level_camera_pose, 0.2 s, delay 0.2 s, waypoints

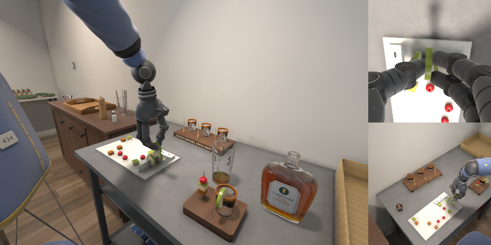R -107 279 582, 8 99 10, -65 13 -75, 4, tips 0 -15 177, 15 11 178, -15 11 178. Base. Camera 401, 0 32 95, 100 -1 0
R473570395508599510435513425004t500500500i500500500m500500500 B500500500

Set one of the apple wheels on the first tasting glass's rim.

R496566405509599511437514423000t500507498i500496498m500495498
